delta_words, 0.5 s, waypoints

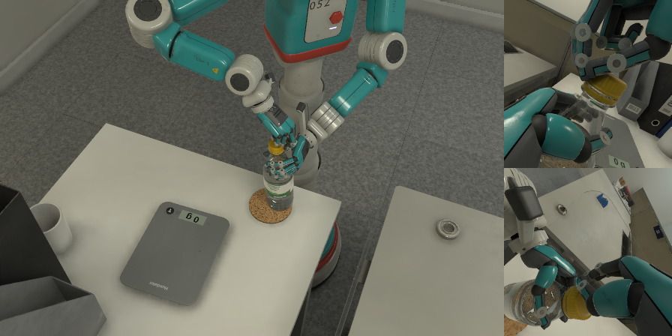R 61 771 703, 1 100 0, 83 -1 -55, 0, tips 18 38 74, 13 40 82, 5 44 83, -6 27 39, -14 27 36. L 38 822 697, -97 17 -18, -18 1 98, 16, tips 14 -16 81, 14 -40 81, 3 -44 82, -8 -51 80, -17 -60 70. Camera 1732, 0 77 64, 100 0 0

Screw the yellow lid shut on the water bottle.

R up 1 tipaway 0 open 25t486470508i503504502m499499500r500500503l500499502 L right 0 tipaway 0 close 15t498475490i499509497m500506498r500504499l498507502
